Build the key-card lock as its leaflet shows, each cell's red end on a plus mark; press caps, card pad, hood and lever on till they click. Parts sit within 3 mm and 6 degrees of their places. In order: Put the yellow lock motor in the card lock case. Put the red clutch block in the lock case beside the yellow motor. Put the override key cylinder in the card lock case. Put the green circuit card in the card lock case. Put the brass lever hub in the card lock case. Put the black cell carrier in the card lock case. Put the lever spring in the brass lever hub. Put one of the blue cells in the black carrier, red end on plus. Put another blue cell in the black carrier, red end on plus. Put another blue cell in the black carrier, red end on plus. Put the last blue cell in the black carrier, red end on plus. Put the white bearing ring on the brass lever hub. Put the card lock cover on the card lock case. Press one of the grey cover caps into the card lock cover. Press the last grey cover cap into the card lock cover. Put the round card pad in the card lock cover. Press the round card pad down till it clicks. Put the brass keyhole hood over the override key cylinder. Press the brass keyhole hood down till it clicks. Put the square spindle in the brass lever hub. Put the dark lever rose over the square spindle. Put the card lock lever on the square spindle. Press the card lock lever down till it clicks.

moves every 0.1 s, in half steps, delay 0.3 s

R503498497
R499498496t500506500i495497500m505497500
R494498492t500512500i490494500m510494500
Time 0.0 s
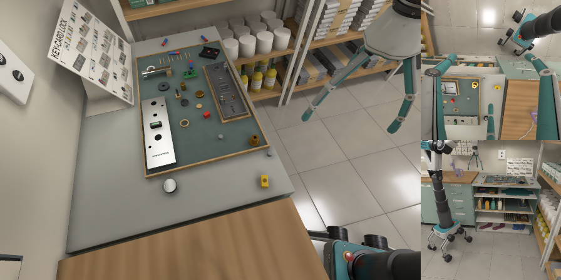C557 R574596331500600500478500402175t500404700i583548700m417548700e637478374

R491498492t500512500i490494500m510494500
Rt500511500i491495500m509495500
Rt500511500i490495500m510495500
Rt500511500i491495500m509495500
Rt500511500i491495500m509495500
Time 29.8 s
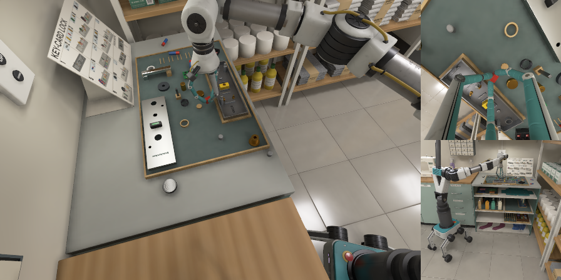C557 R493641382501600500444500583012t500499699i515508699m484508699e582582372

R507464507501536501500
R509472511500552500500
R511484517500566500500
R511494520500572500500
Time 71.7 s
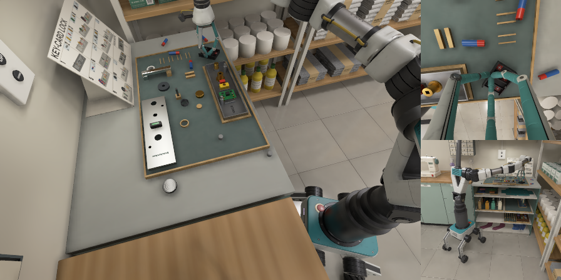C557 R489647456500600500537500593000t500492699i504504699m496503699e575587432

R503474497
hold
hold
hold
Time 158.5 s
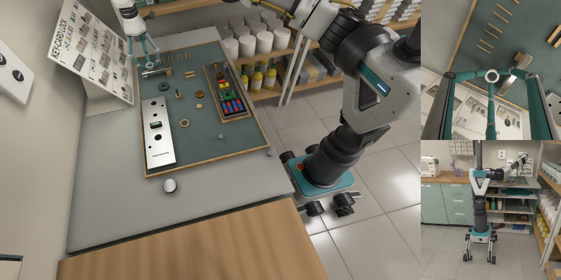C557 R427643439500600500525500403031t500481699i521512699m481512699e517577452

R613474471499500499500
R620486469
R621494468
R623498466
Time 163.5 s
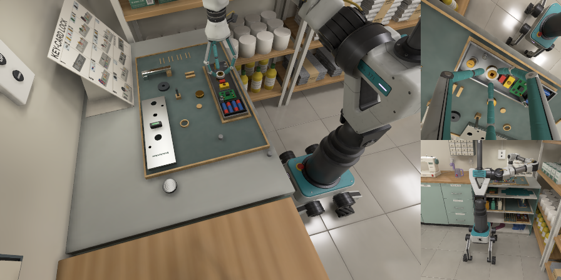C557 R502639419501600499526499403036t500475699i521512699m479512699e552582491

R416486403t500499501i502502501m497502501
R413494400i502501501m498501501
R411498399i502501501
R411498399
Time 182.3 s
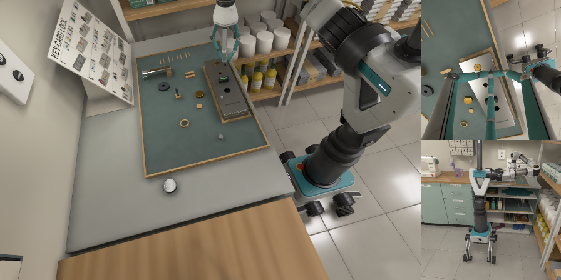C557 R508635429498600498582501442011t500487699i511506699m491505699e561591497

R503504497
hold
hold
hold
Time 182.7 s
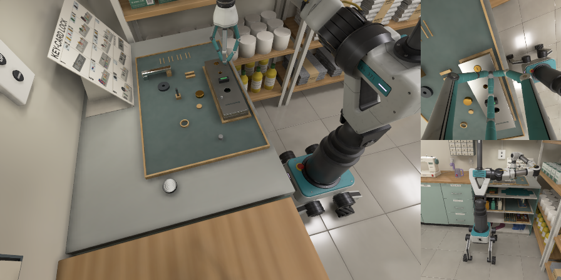C557 R508636430498600498582501442011t500487699i511506699m491505699e561592498

R501504499t500513495i484490493m516489493
R503510497501500501500t500521491i474484487m526484486
R504514499t500526489i468481483m531481482
R504514499m531480482
R503514500
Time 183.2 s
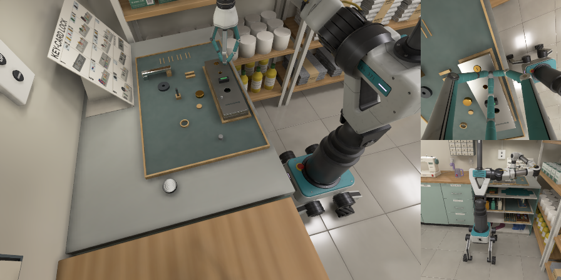C557 R508637430498600498582501442011t500487699i511506699m492505699e561592498

R501516499m530480483
R501516499
hold
Ri468482483m531481483
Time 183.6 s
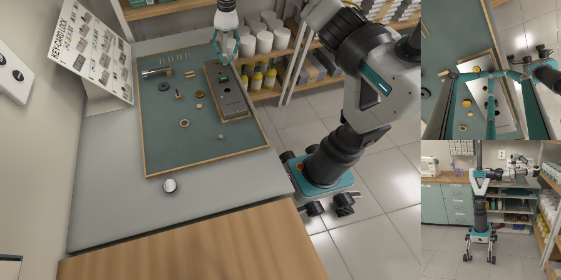C557 R508639429497600498582502442009t500488698i510505698m493505698e562593498

R503512500
hold
Rt500522491i471483486m527484486
R504498501t500517494i477487490m521488490
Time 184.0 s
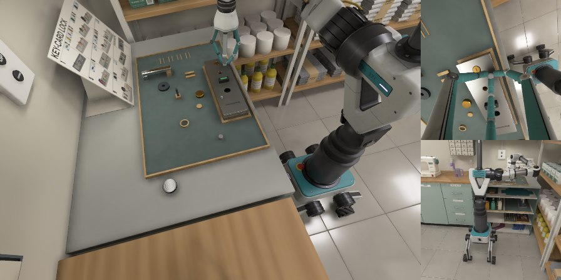C557 R508639429497600499582502443009t500488698i511506698m493504698e562593498

R504488501t500513496i482489493m517491493
R503488500t500511497i486490495m514493495
R503490500t500509497i489491495m512494495
Rt500508498i490492496m511495496
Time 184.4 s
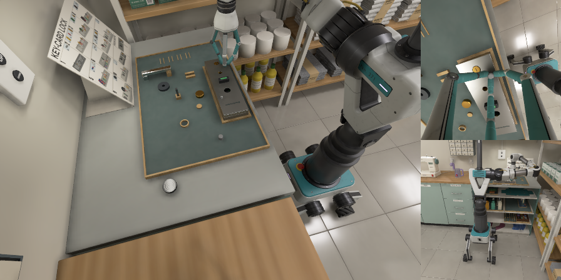C557 R508639429497600498582502443009t500487698i510506698m493504698e562593498

Rt500507498i491493496m510496496
Rt500506498i492493497m509496497
Rt500505499i494495498m506497498
Rt500502499i498498499m502499499
Rt500499500i500500499m500500499
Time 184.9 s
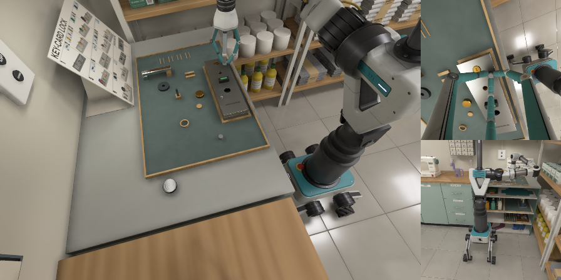C557 R508638430497600498582501442011t500487699i511507699m492505699e562593498

Rt500499500i501500500m499500500
Rt500498500i502501500m499501500
Rt500497500i502501500m498501500
Rt500496500i503502500m497502500
Rt500498500i503502500m495503500
Rt500499500m495502500
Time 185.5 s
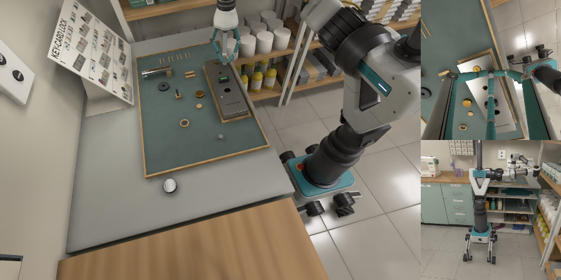C557 R508638430497600499582502442016t500484699i513508700m490506699e561593498

hold
R503496497t500497500i503501500m497502500
R503482494
R503468486m498501500
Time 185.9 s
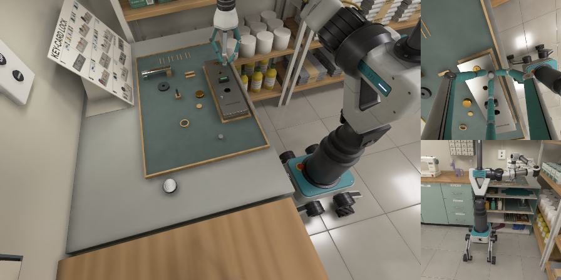C557 R508638430497600499582502442024t500481699i516510700m484509699e561592498

R500462458e473466482
R498466428e456444468
R495474402501500499500e440436458
R495482388e430438445
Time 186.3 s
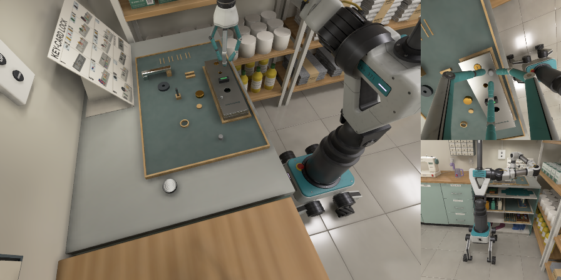C557 R508636429497600499582502442030t500479699i519511700m482511699e560591497

R493490381e429440438
R493494378
R493496378499502499500
R495496377
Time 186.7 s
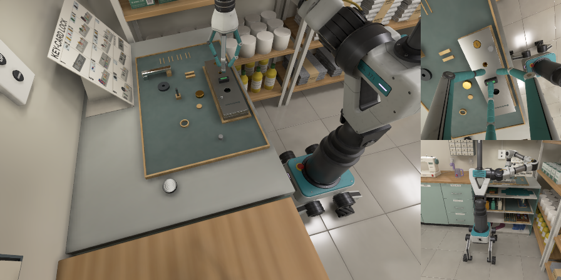C557 R507631411498600500582502443030t500478699i519511700m481511699e550580490

R493500376499500499500
R495498374e438458406
R493500376500500500500e443460399
R495502380e448468399
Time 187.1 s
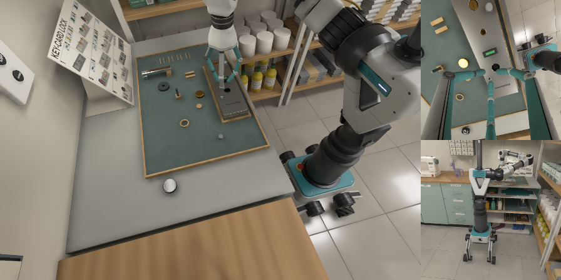C557 R505630389499600500581501442030t500478699i519511700m481511699e536569475

R493510381e451480399
R493518387499500499500e455490403
R496532398
R498546414
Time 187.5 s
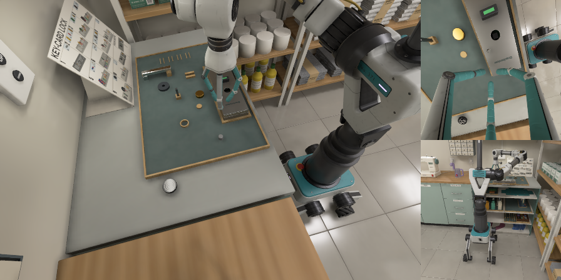C557 R504631367500600501581501442030t500478699i519511700m481511699e525561456

R498550442
R500546469
R501528487
hold
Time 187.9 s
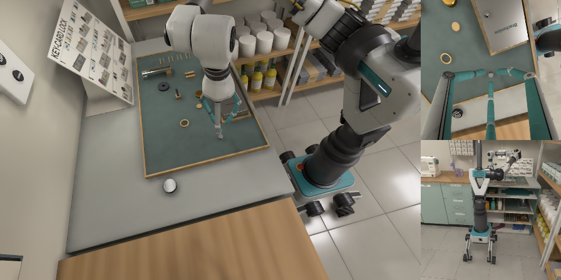C557 R503638350501600501581500442030t500478699i519511700m481511699e517560438

hold
hold
R503510500
R501522499
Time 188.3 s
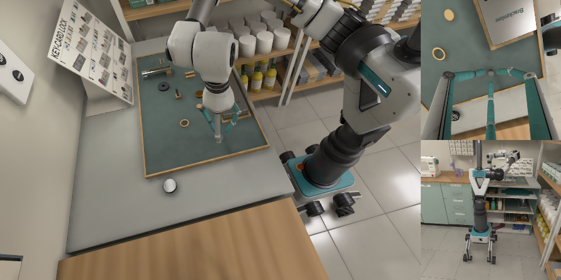C557 R503643347500600500581500442030t500478699i519511700m481511699e515562435

R501528499
R501524499
R504512499
R504504499
hold
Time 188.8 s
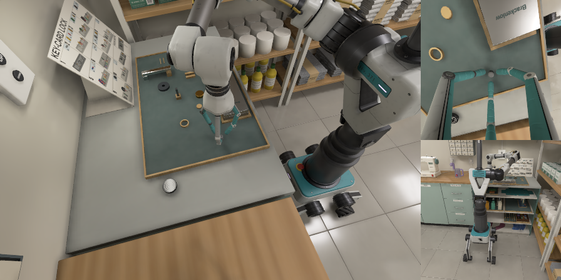C557 R503645347500600500581500442030t500478699i519511700m481511699e514564435

Rt500502500i497498500m502499500
Rt500504500i495497500m504498500
Rm504498500
Rt500504500i495497500m504498500
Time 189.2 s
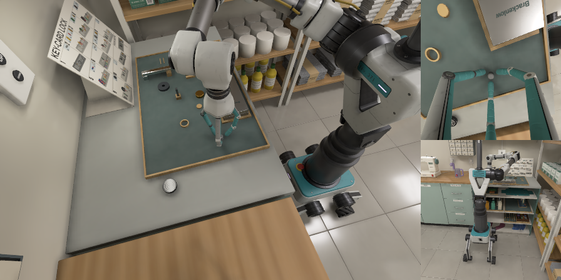C557 R503648347500600500581500442030t500478699i519511700m481511699e514564435

Rt500504500i495497500m504498500
Rt500504500i495497500m504498500
Rt500504500i495497500m504498500
Rt500500501i499500500m500499500
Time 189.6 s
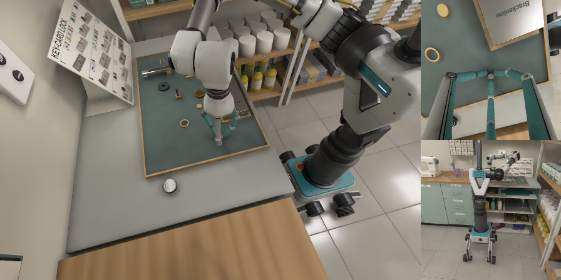C557 R503648347500600500581500442018t500484699i513507700m486508699e514564435

Rt500503499i494497498m505497498
Rt500507497i489494495m511494496
Rt500511495i486492493m515492494
R501490499t500510496
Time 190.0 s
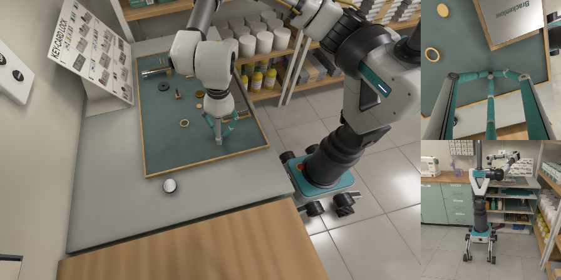C557 R503648347500600500581500442014t500486700i510506700m488507700e514564435

R503482500t500509497
R503470497i487493495
R504468499
R501474499
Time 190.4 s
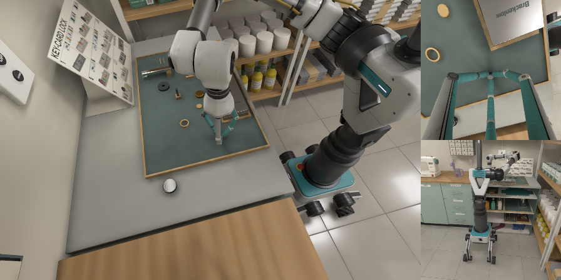C557 R503648347500600500581500442011t500488698i509505699m489506699e514564435

hold
hold
hold
hold
